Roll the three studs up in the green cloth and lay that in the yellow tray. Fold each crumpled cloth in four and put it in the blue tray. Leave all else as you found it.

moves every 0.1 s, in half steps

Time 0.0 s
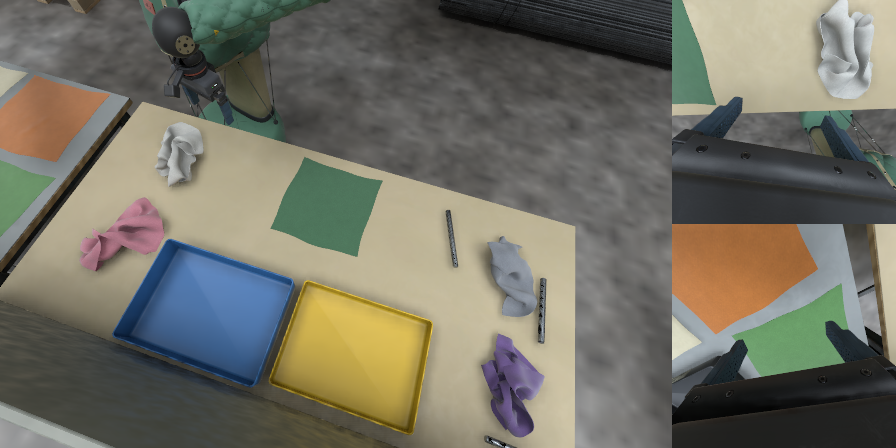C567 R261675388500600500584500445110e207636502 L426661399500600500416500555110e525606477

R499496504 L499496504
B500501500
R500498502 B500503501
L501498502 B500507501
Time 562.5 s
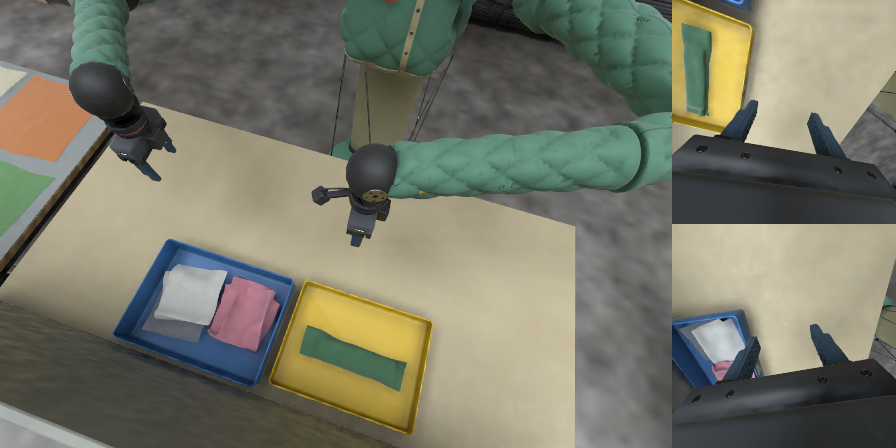C567 R407653352500600500522500597070e366622469 L520653313500600500523500597071e646578323

hold
hold
hold
hold
R502496500
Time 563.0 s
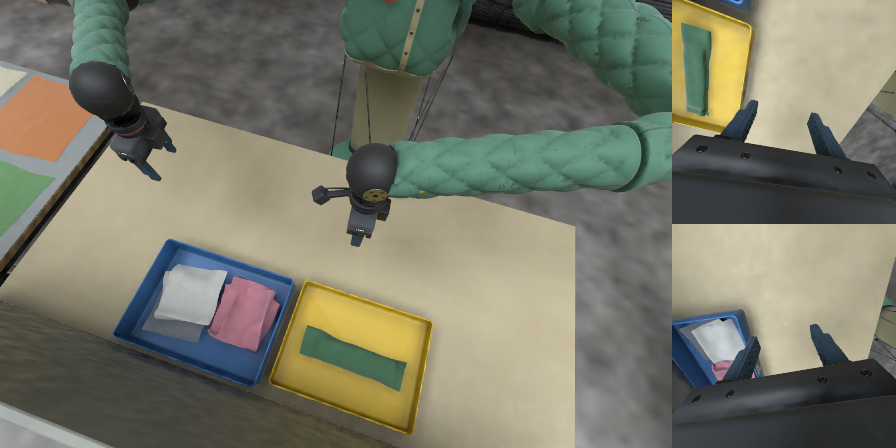C567 R407653352500600500522500597070e366622469 L521653313500600500523500597071e646578323

hold
hold
hold
hold
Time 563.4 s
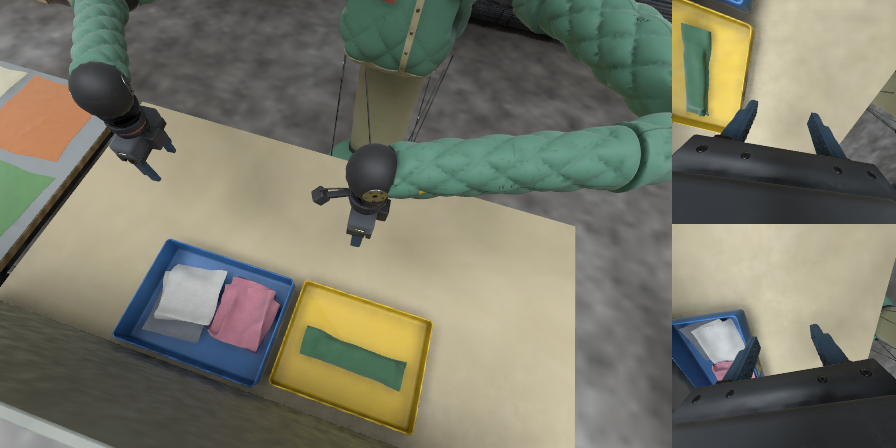C567 R407653352500600500522500597070e366622469 L520653313500600500523500597071e646578323

hold
hold
hold
hold
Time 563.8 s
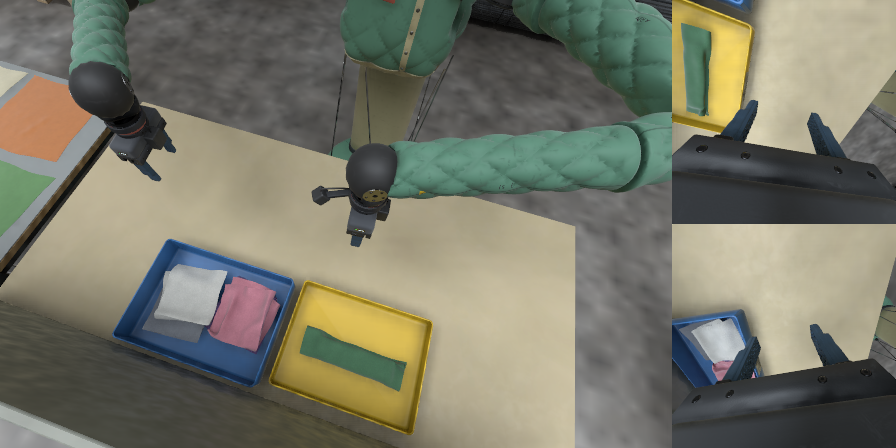C567 R407653352500600500522500597070e366622469 L521653313500600500523500597071e646578323

done
